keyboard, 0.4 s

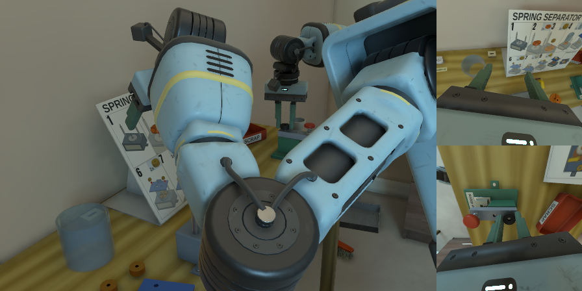R 174 399 1082, 0 100 0, -95 0 31, 26. L -127 228 681, -44 71 56, 78 -1 62, 70. Base. Camera 493, -2 39 92, 100 4 0

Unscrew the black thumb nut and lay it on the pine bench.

R> r1 q48 x5
